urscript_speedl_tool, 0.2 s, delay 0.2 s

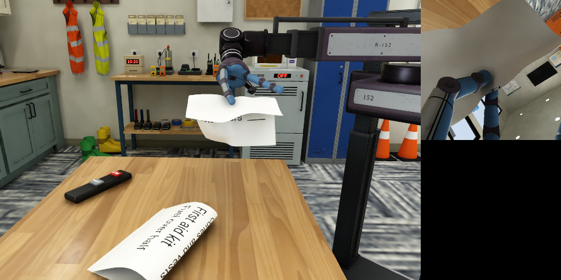R 61 149 758, 0 55 -84, 30 -80 -52, 72, tips 0 -8 147, 99 57 126, -8 6 148. Camera 1260, 0 31 95, 100 -1 0

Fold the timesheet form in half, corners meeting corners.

speedl(in_tool([0.013, -0.043, 0.036, 0.15, 0.45, -0.35]), a=5)
rq_move(130)
set_thumb([0.000, 0.000, 0.000])
set_index([0.000, 0.000, 0.000])
set_middle([0.000, 0.000, 0.000])
